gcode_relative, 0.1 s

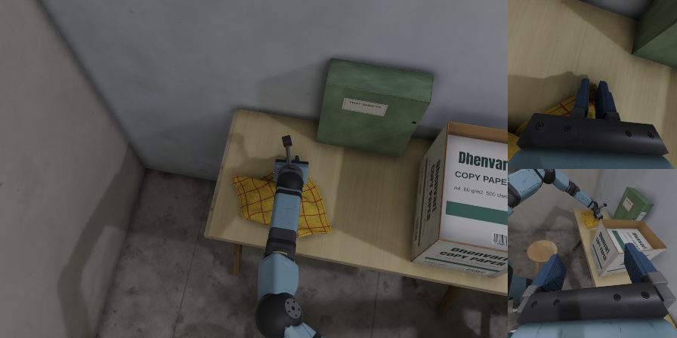R 384 -52 409, 33 91 -26, 89 -21 41, 94. L 786 647 25, 68 6 -73, 9 -100 1, 14. Camera 205 585 1459, 35 11 -93, 20 -98 -4

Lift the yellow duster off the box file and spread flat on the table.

T2 G91 G1 X7.4 Y-0.8 Z-0.8
